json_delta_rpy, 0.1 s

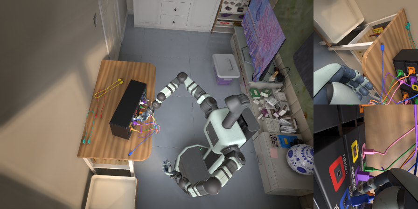R 589 -340 178, 99 14 -7, -9 14 -99, 0, tips 4 36 102, 23 46 106, 6 37 53, -8 36 47. L 467 62 188, 3 -100 8, -50 5 87, 24, tips 12 -21 104, 18 -58 106, 3 -57 105, -10 -58 102. Base. Camera 734 483 1658, -19 -52 -83, -96 27 5

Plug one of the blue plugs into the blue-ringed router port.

{}
